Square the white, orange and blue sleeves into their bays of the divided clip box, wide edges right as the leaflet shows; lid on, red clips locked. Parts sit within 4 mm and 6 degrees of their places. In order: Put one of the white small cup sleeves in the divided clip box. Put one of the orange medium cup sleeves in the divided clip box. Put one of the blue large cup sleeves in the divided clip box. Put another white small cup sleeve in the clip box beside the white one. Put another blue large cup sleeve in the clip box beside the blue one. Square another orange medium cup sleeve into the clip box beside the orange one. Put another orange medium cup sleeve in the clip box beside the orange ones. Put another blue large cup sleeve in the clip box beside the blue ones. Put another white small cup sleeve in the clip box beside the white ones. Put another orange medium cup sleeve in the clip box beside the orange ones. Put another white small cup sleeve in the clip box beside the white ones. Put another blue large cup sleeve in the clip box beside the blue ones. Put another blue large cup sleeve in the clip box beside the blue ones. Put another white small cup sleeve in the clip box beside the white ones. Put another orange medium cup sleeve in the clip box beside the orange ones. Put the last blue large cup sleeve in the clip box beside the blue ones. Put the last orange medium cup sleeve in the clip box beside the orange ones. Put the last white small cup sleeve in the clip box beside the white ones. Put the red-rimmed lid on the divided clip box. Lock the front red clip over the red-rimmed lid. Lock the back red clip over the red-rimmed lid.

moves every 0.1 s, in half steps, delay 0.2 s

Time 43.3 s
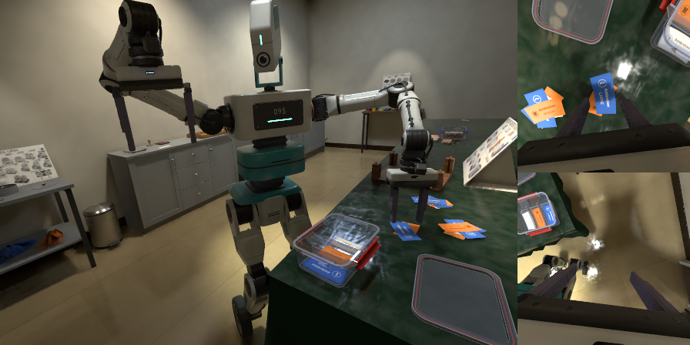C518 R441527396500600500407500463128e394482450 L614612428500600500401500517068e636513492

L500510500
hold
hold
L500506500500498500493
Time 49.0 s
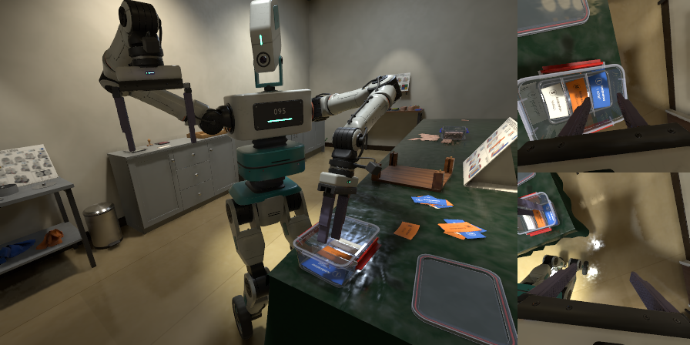C518 R441527396500600500407500463128e394482450 L541596391477595477432467435063e604506459

L625502562502558478500e568496560
L628510565502560478500e565502563
L628514565504560478500e559504564
L628520563506562481500e553510563
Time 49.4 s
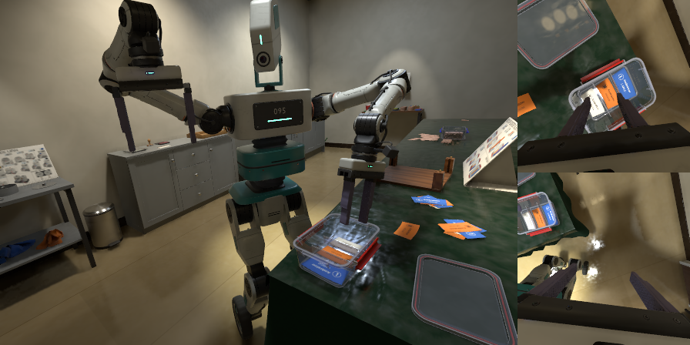C518 R441527396500600500407500463128e394482450 L567592405484598484407480469063e622503474

L628526563508562481500e547516562
L626536565510562481500e540520556
L619542561509558483500e531520549
L593542546509548487500e520518532
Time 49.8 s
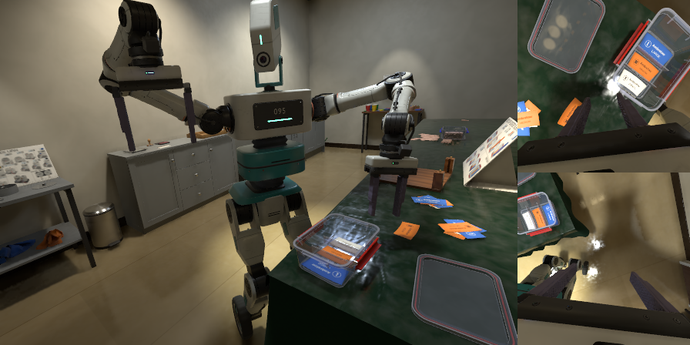C518 R441527396500600500407500463128e394482450 L595597419493600493401494514063e633506488

L563538532508536491500e511518516
L533524517503518494500e505508507
L511508504500506498500
hold
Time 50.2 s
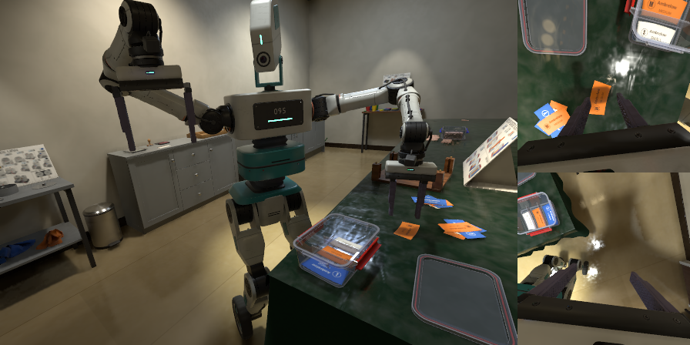C518 R441527396500600500407500463128e394482450 L613606428499600500411499545063e636509494

hold
hold
hold
L511546504500534500500
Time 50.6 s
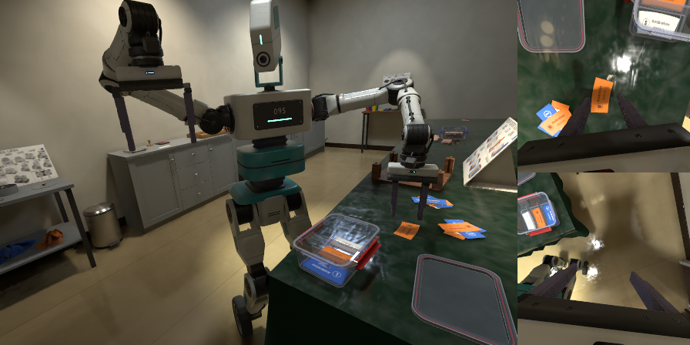C518 R441527396500600500407500463128e394482450 L614606428500600500411500546063e636509494

L523586508500562500500
L517572509500546500500
L506534503
L500510500
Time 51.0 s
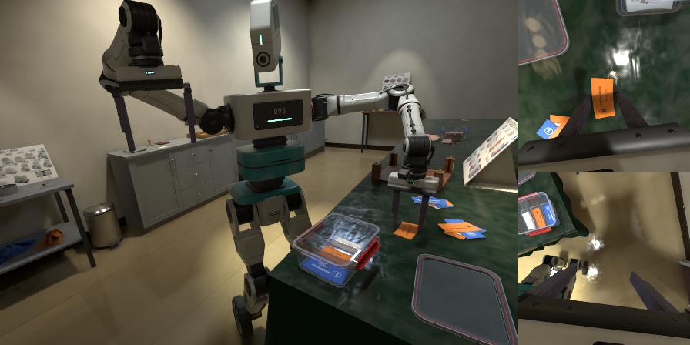C518 R442527395500600500407500463128e394482450 L617618429500600500429500570063e637516493

hold
L500508500
hold
L500508500500500500493
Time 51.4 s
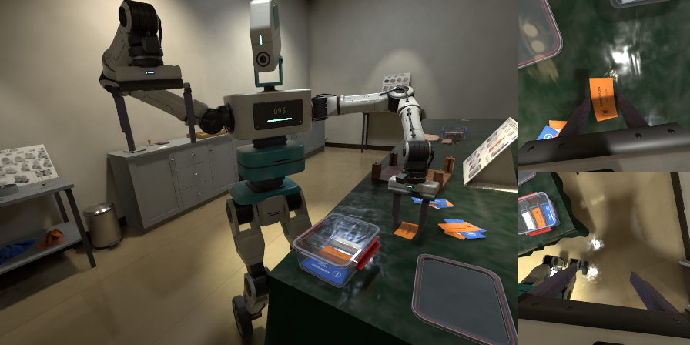C518 R441527396500600500407500463128e394482450 L617619429500600500429500571062e637516493

hold
hold
hold
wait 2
L500508502500498500496
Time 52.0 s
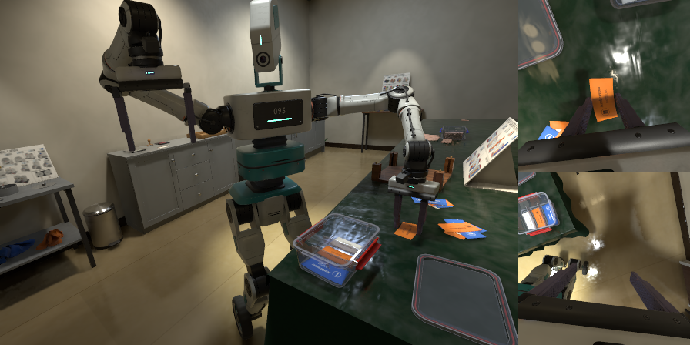C518 R441527396500600500407500463128e394482450 L617619429500600500430500571056e636516492

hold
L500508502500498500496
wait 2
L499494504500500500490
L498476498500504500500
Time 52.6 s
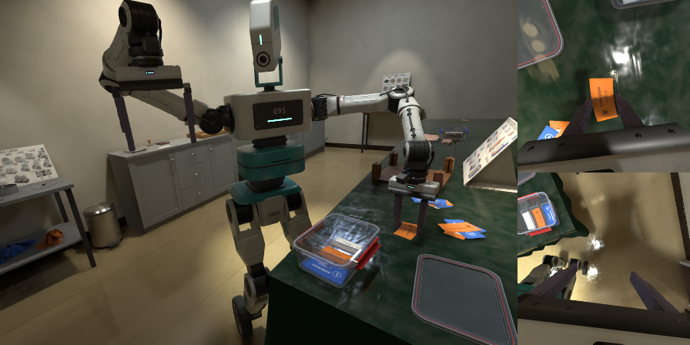C518 R441527396500600500407500463128e394482450 L617619429500600500429500571055e636516492

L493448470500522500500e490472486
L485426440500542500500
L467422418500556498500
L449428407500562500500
